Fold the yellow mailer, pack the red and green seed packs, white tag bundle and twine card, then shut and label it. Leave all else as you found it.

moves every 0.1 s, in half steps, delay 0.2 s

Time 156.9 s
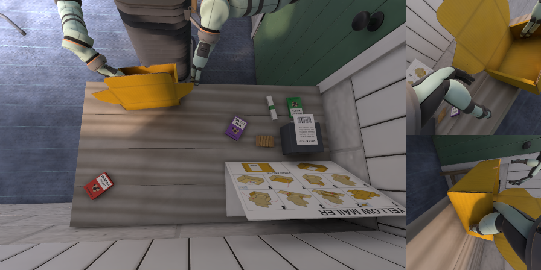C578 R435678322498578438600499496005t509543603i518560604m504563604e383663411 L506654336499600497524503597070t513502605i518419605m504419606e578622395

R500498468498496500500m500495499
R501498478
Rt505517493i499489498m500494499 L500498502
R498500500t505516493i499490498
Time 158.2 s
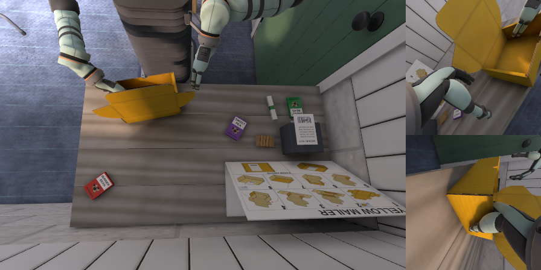C578 R437678306500578437600499499005t508544603i518559605m504562605e387661392 L507654327499600496524504597070t513502605i518419605m504419606e580622381

Rt506520491i499488497m500493498 B546508499
R496498506t506522489i499487496m500492498 B537506499
Rt507524488i499486496 B524504499
B510502500
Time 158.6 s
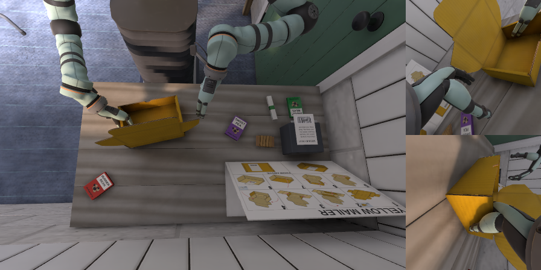C578 R441678284500578437600499499004t508544603i518559605m504562605e390661373 L511655304499600497524503597070t513502605i518419605m504419606e584622361

hold
hold
Rt506520490i500488497m500493498
Rt505516493i500491498m500495499
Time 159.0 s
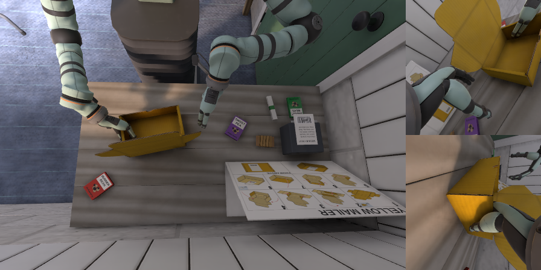C578 R441678280500578437600499499004t508544603i518559605m504562605e390661370 L512654301499600497525503597070t513502605i518419605m504419606e584622358

hold
hold
Rt505519491i499489497m500493498
Rt506521490i499487497
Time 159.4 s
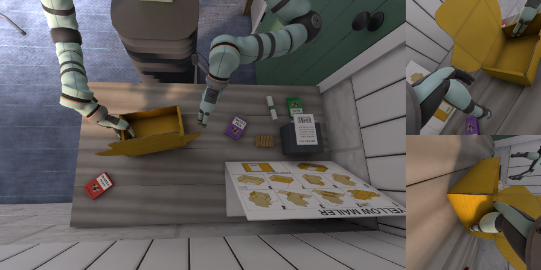C578 R441678280500578437600499499005t508543603i518559605m504562605e390661370 L512654301499600497525503597070t513502605i518419605m504419606e584622358

Rt505516493i499490498m500494498
R500498502500502500500t506519491i499489497
R502498502500514500500t506521490i499487497m500493498
R502498504500526500500t506524488i499485496m500492498
